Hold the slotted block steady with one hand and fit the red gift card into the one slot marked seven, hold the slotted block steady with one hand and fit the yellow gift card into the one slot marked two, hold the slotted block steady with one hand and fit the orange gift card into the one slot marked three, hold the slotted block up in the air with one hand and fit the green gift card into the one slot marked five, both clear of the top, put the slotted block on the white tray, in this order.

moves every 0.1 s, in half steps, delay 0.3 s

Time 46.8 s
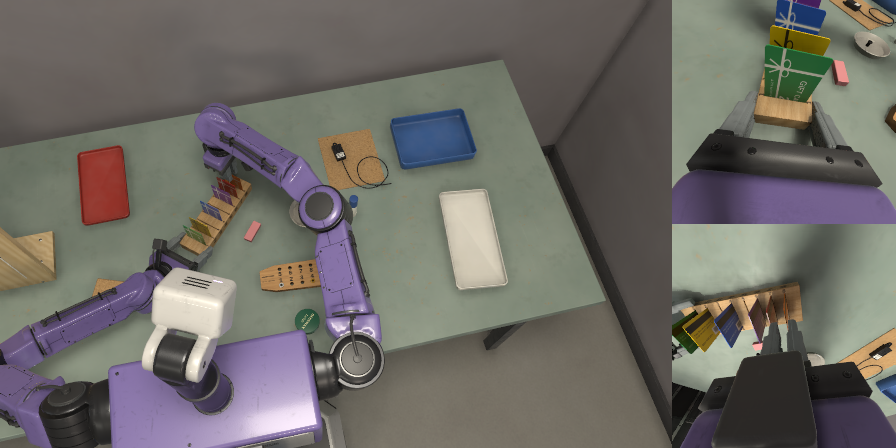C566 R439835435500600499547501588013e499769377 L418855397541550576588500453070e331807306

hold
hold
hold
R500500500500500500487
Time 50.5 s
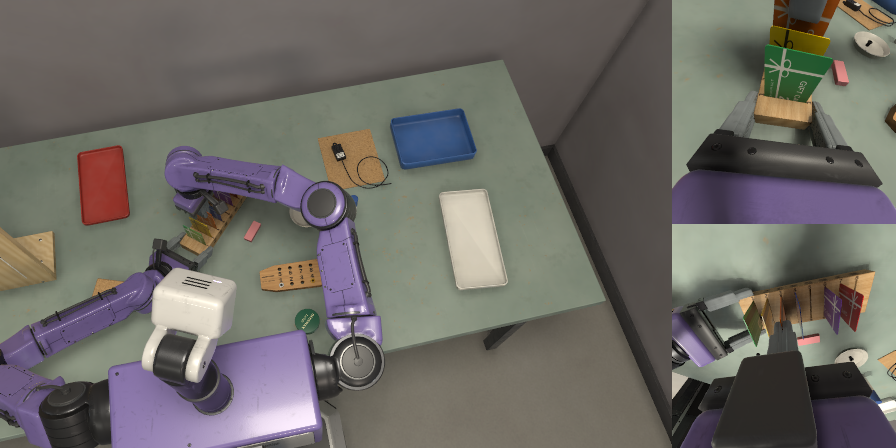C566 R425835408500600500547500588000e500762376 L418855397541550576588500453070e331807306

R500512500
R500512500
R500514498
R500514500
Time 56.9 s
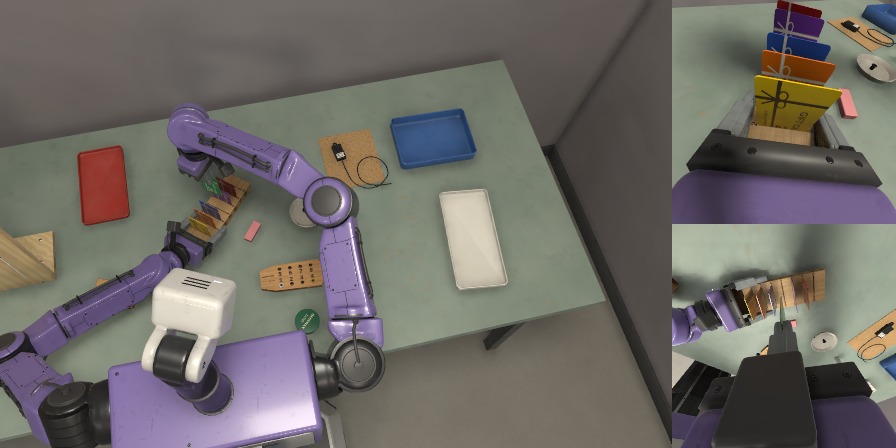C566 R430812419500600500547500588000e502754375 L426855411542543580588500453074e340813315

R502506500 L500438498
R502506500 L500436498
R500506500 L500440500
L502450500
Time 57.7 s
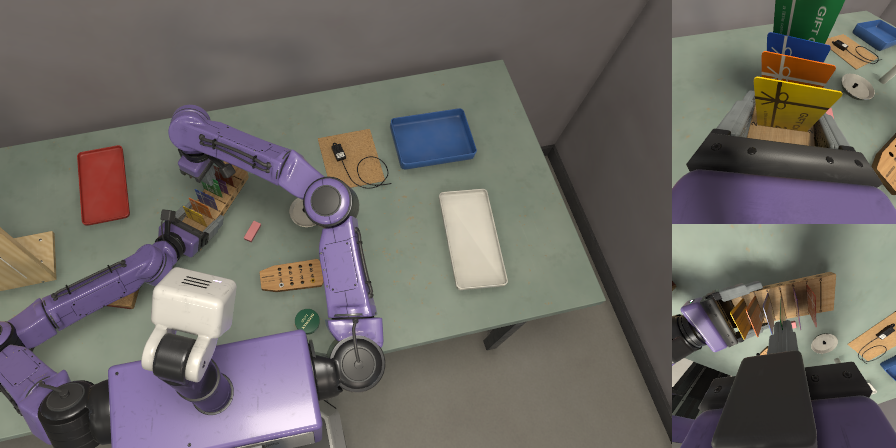C566 R431814420500600500547500588000e502754375 L426839411542543580588500453074e336804318

hold
hold
R500502500 L500496498501500498500
R498504500
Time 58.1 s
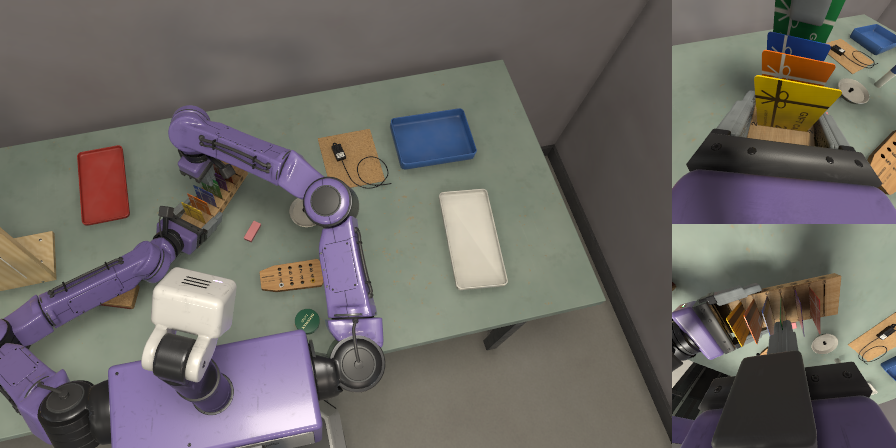C566 R430815419500600500547500588000e502755375 L426836412542543580588500453074e335802318

hold
L500498500
hold
hold
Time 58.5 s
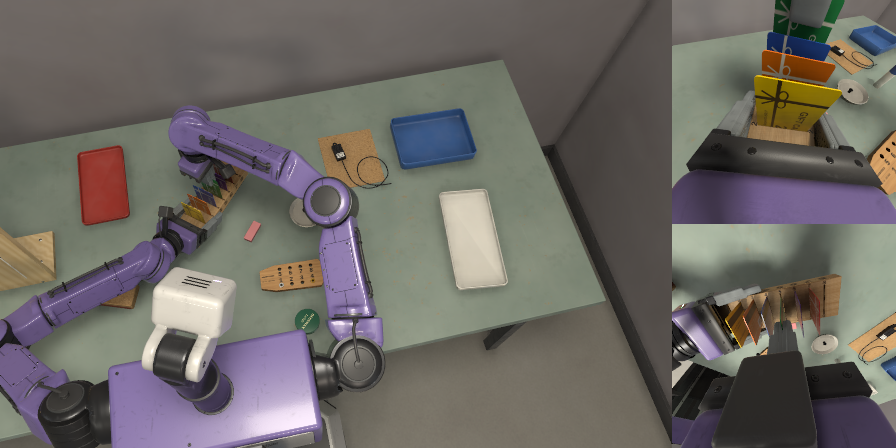C566 R430815420500600500547500588000e501755375 L426836411542543580588500453074e335802318

hold
hold
hold
R498502500
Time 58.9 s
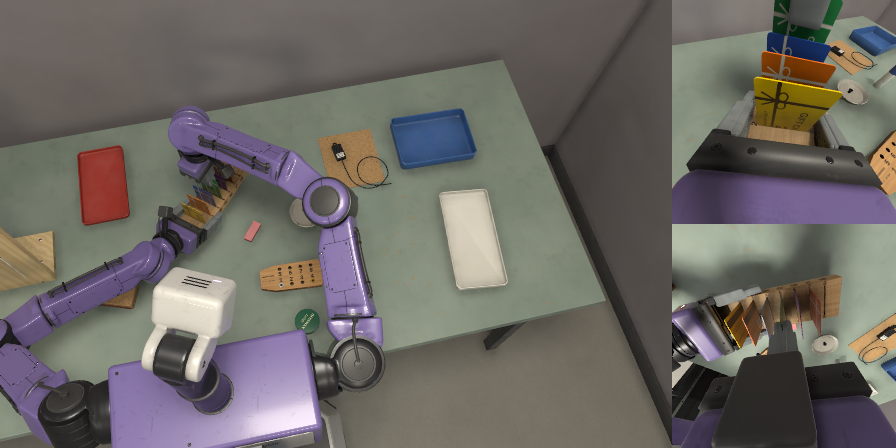C566 R430815420500600500547500588000e501755375 L426836412542543580588499453074e335802318

R498504500
R500508500
R500510498
R501512498
R501512498
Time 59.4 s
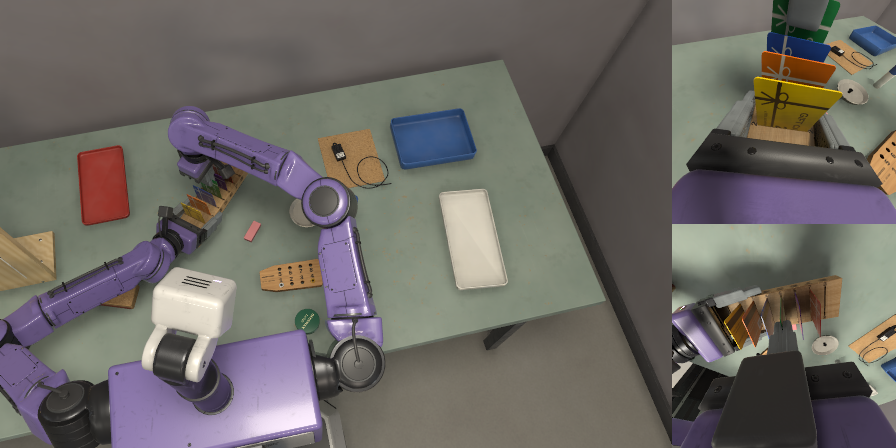C566 R430816420500600500547500588000e501755375 L426836412542543580588499453074e335802318

R500512500
R500512500e503514503 L501498498502500500500
R500514500
R500512498
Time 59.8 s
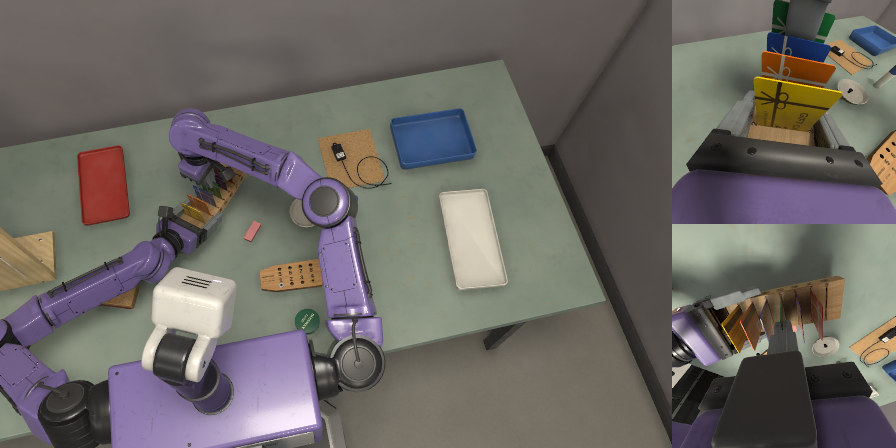C566 R430818420500600500547500588000e501756375 L426836412542543580588500453074e335802318

R500510500
hold
L500496500
hold
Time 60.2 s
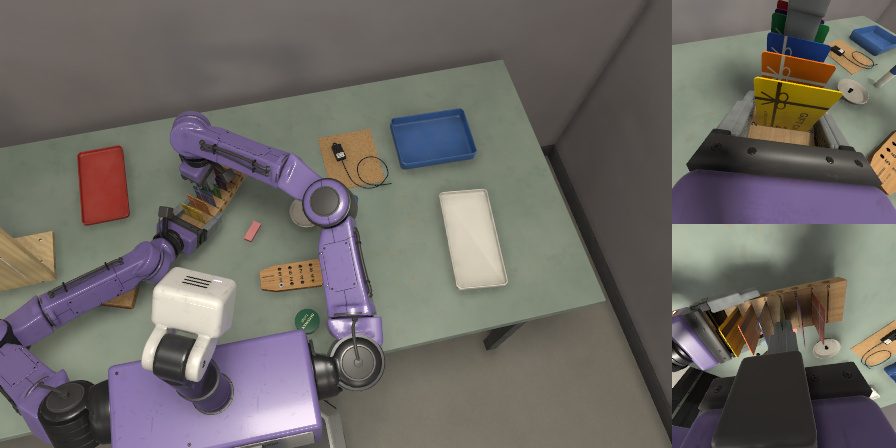C566 R430820420500600500547500588000e501758376 L426836411542543580589500453074e335803318

hold
hold
R500498498500500502513
hold
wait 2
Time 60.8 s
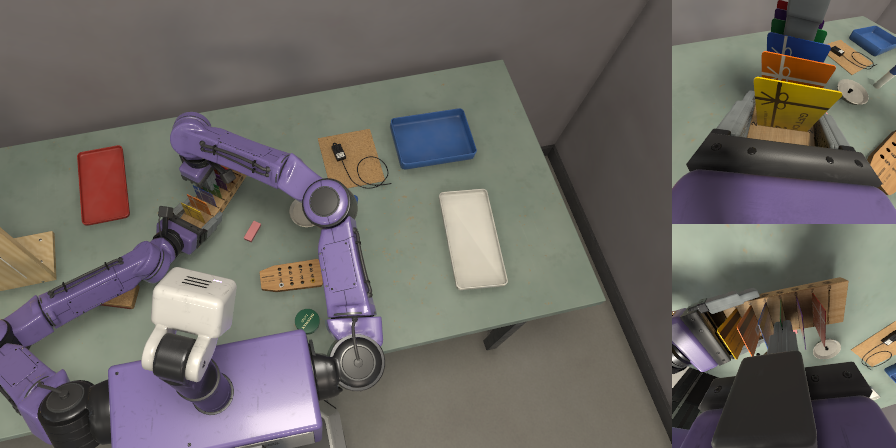C566 R430821420500600500547500588000e501758376 L426836412542543580588500453074e335803318

R502492500
R502480500
R502458500
R504432499
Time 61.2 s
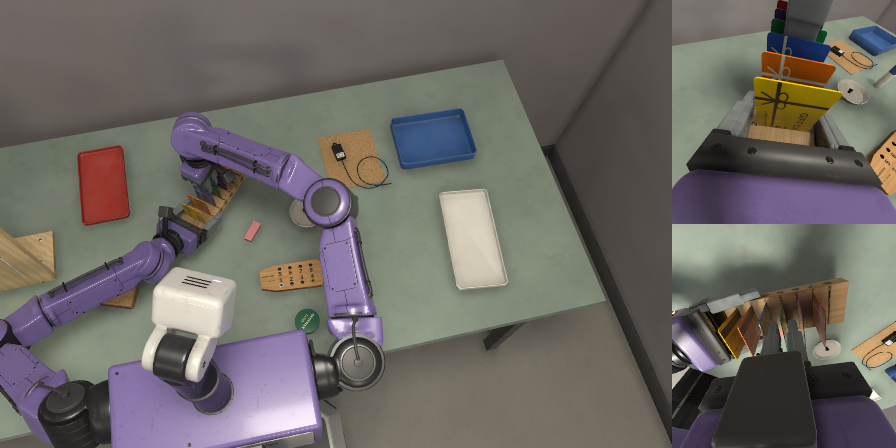C566 R430821420500600500547500588013e501758376 L426836412542542580588500453074e335803318

R523422500
R557430504e547466496
R589450508e576478499 L501494498
R608472512e593488499 L502490500
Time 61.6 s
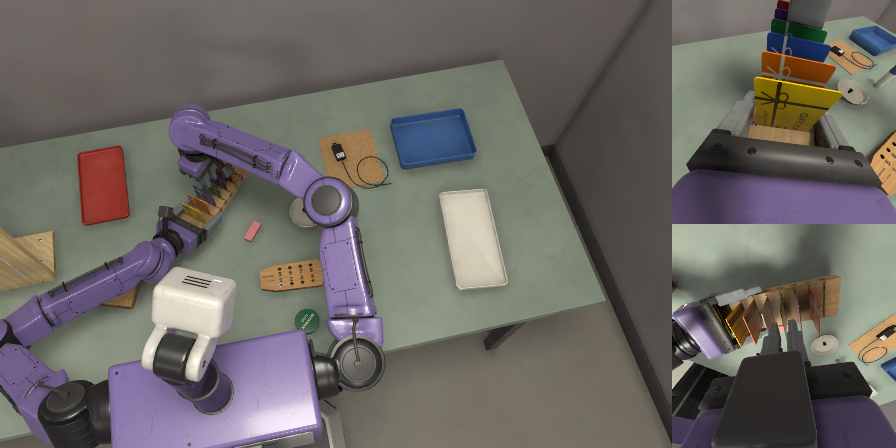C566 R431810420499600500547500588013e502753375 L426836412542542580588500453074e335803318

R617488514e598494496 L502480500
R618496511e599500491 L500468500
R616498512e594502486 L500458498
R616498510e588506482 L500454498
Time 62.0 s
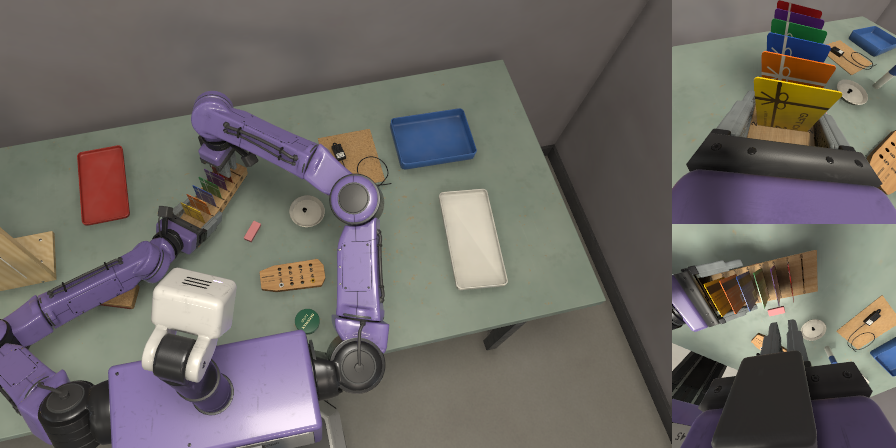C566 R446804421499600500547500588013e513750374 L426835412542543580588500453074e335802318

R610498511e578506480 L500460498
R595500509e565508481 L500468500
R574498506e546506486 L500480500
R550498504
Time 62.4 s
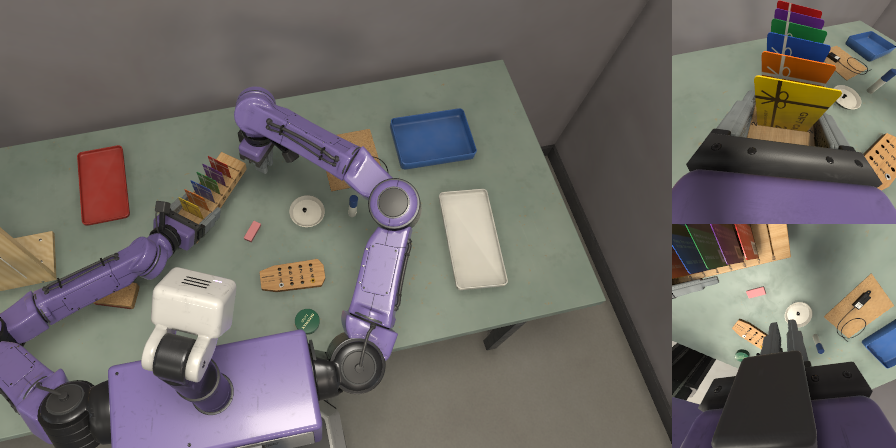C566 R466803423499600500547500588013e531750372 L426828411542543580588500453074e334799319

R532498502
hold
hold
hold
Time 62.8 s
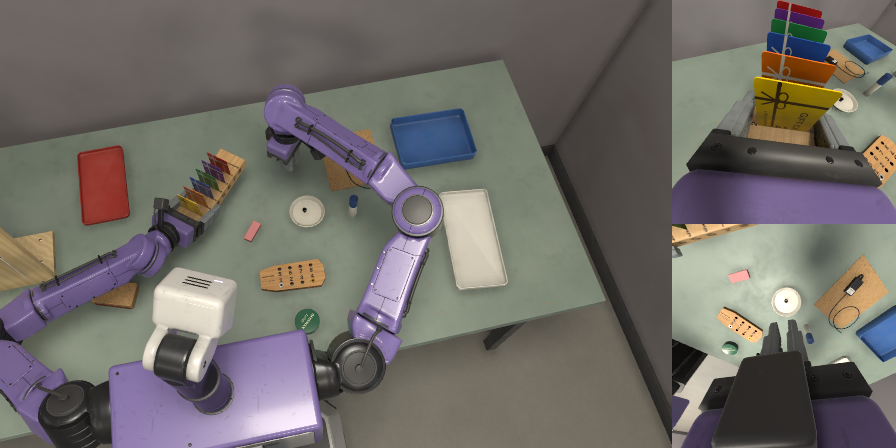C566 R479803425499600500547500588013e541751368 L426825411542543580588500453074e334797319

hold
B499500497
B496500489
B491500477
L503494497 B487500465
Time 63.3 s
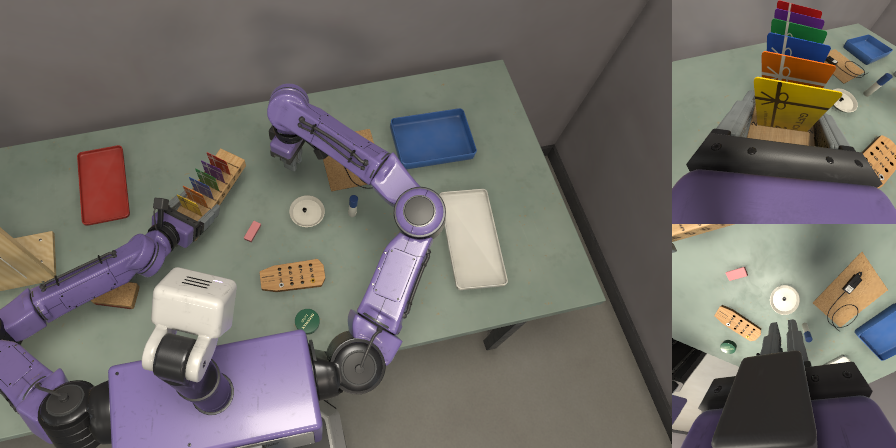C566 R480803425500600500547500588013e542751368 L426825411542542580588500453074e334797319

R505498495 L505494497 B483501454
R505498497 B479501444
L504498499502502500500 B476501436
L501496498 B474502430
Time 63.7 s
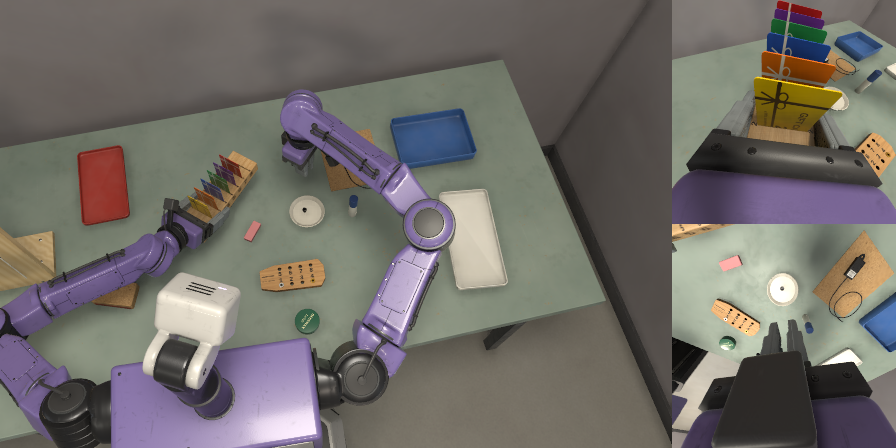C566 R489803420500600500552500585013e548751359 L434826410547543577585499448074e337797323

R501498496 B472502425
L501496498 B471502424
B471502423
B471502423
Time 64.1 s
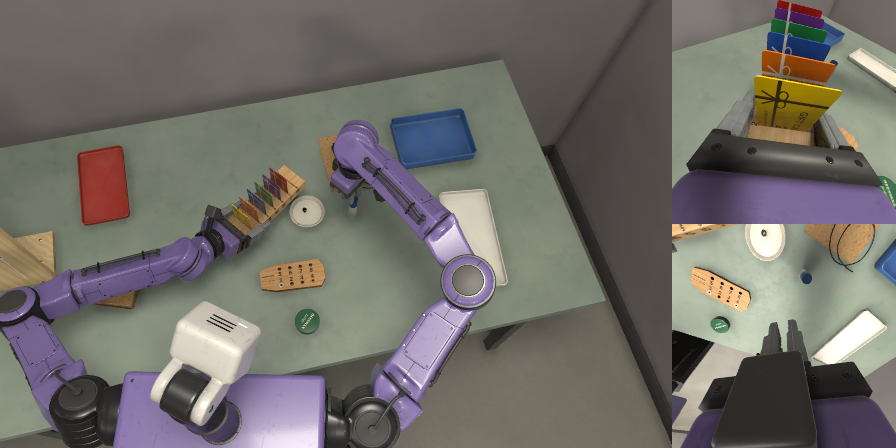C566 R517803401500600500568500574013e563751330 L461826402561542567574500432074e349797335

B472502427
B474502432
B476502438
B480501447
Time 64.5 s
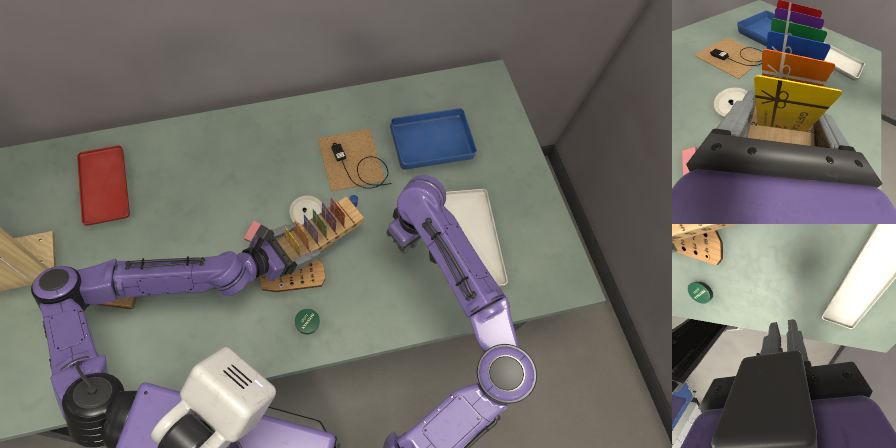C566 R546803370500600500583500556013e574751291 L492825384575542550556500417074e367797345

L496498501 B484501458
R497500503 B488501468
R497500505 B492501479
L499498502 B497500490
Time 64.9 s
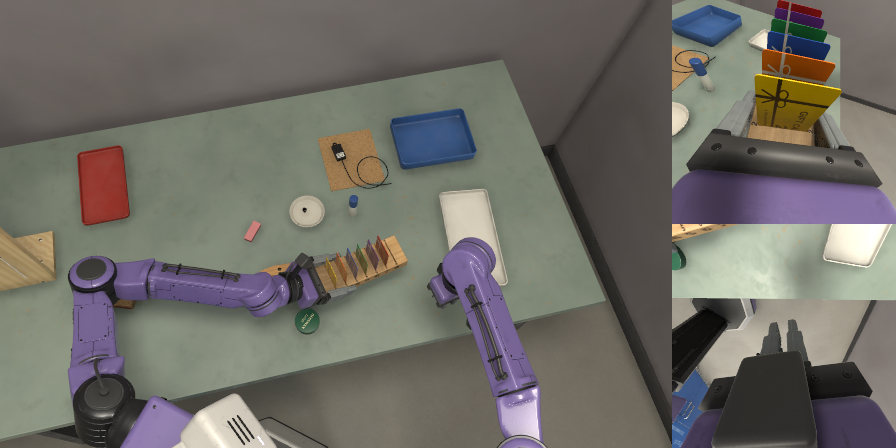C566 R563803341500600501592500539013e576751258 L512825364583542535539500408074e383797351

R497500505 L497498503 B505500491
B517500479
R503504503 B531499462
R509506502 L509502502 B542498446
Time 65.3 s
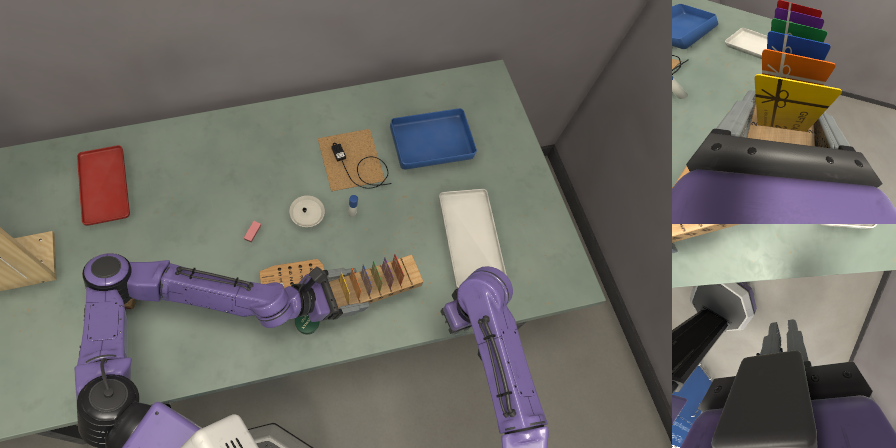C566 R567803330500600501594500533013e575751246 L519825357586542530533500406074e388797352

R512506499 B551497436
L508500498 B556497431
B557497430
B555497432
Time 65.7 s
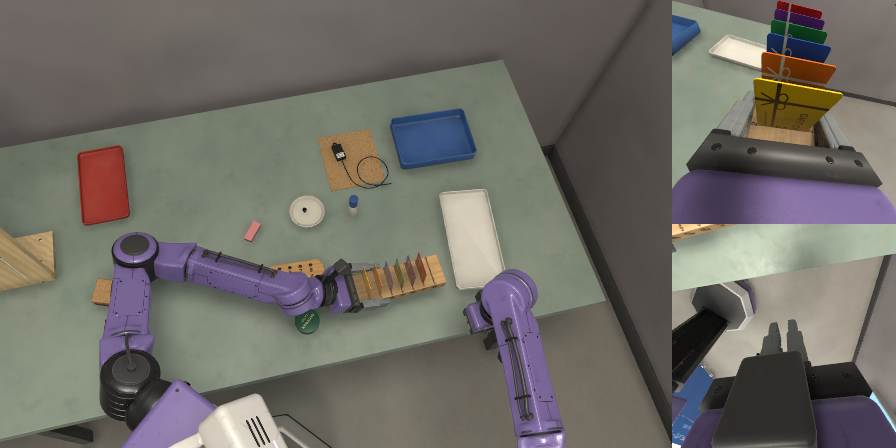C566 R582803328500600500597500523013e581751244 L536825360588542521523500403074e406797367

B550497438
B542498448
B531499463
R493496498 B517499479
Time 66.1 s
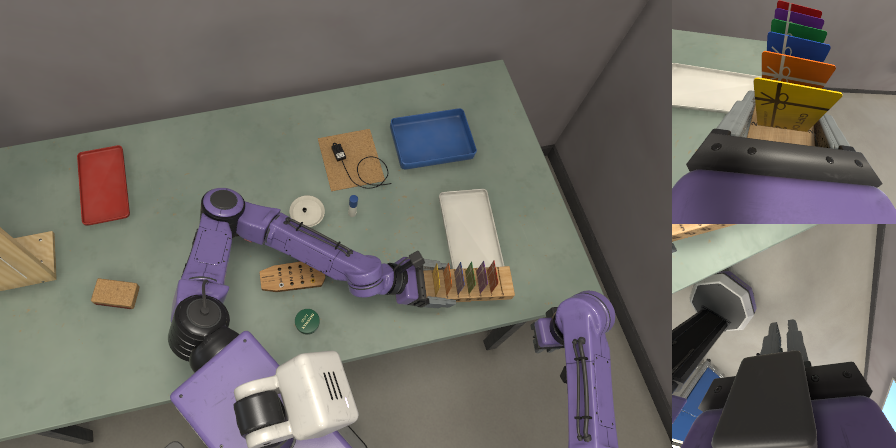C566 R612803318500600500600500503013e594751236 L574826359591542502503500400074e448797392

R490494501 L490492501
L488492501501498498500
hold
R500500502
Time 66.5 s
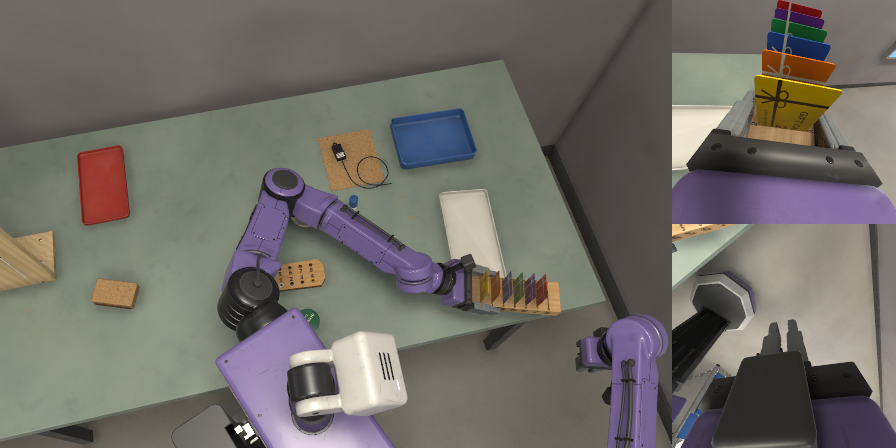C566 R630804309499600500600501491013e601751230 L596826354590543492491500400074e474797403

hold
hold
hold
hold
